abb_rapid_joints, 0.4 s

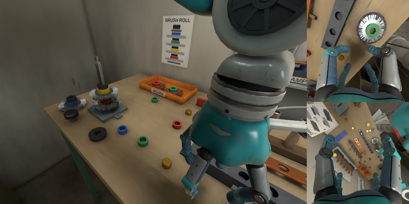R joints 131 73 -83 91 132 -115 -36, 354 -271 559, 0 0 -100, 0 100 0, 126, tips 0 -73 123, 72 0 123, 0 72 123, -72 0 123. L joints 94 23 -98 113 -94 65 -8, 299 21 100, -2 1 -100, -43 -90 0, 57, tips 0 36 123, 34 0 123, 0 -34 123, -33 0 123. Torso joints 536. Base. Head 28 31. Camera 156 42 302, 75 40 -52, 47 -88 0
T_ROB_R: MoveAbsJ [131.3,72.5,-83.4,90.8,131.8,-114.9,-36.2], vmax, fine, tool0;
T_ROB_R: g_MoveTo 126.1;
T_ROB_R: Set_thumb [0.0,-72.6,123.2];
T_ROB_R: Set_index [72.4,0.0,123.3];
T_ROB_R: Set_middle [0.0,72.4,123.3];
T_ROB_R: Set_ring [-72.4,0.0,123.3];
T_ROB_L: MoveAbsJ [93.9,23.2,-98.5,112.6,-94.0,64.8,-7.8], vmax, fine, tool0;
T_ROB_L: g_MoveTo 56.5;
T_ROB_L: Set_thumb [0.0,36.3,123.2];
T_ROB_L: Set_index [33.9,0.0,123.4];
T_ROB_L: Set_middle [0.0,-33.7,123.5];
T_ROB_L: Set_ring [-33.5,0.0,123.1];
Set_torso [535.8];
Set_base [0.0,0.0,0.0];
Set_head [27.8,31.5];

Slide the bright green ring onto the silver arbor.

T_ROB_R: MoveAbsJ [131.3,72.4,-83.4,90.8,131.9,-114.9,-36.1], vmax, fine, tool0;
T_ROB_R: Set_ring [-72.3,0.0,123.3];
T_ROB_L: MoveAbsJ [91.5,10.5,-99.3,103.3,-96.6,64.4,-8.7], vmax, fine, tool0;
T_ROB_L: g_MoveTo 51.0;
T_ROB_L: Set_thumb [0.0,32.4,123.2];
T_ROB_L: Set_index [32.8,0.0,123.0];
T_ROB_L: Set_middle [0.0,-33.2,122.9];
T_ROB_L: Set_ring [-32.7,0.0,123.2];
Set_head [27.7,31.5];
